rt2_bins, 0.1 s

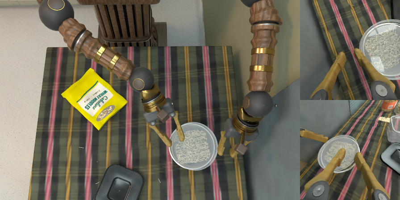R 667 195 147, 71 46 -54, 33 -89 -33, 26. L 701 362 114, 47 -19 -86, -13 -98 14, 24. Camera 800 128 961, -30 -1 -95, 0 100 -1

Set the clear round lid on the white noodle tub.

0 127 126 126 132 128 128 192 128 126 128 132 128 128 191
